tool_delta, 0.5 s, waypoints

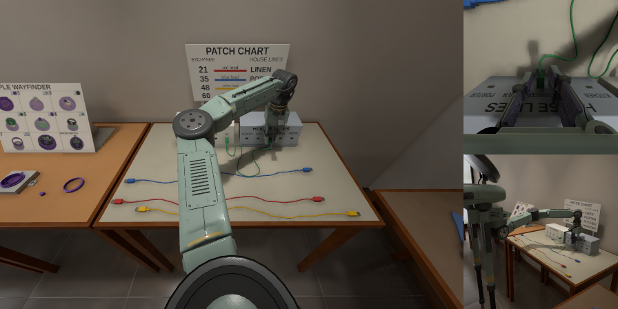R 174 472 580, 0 100 1, -100 0 -1, 30. Base. Head 0 45. Camera 551, 0 70 71, 100 0 0

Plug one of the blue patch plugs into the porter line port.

R537470474500500541500
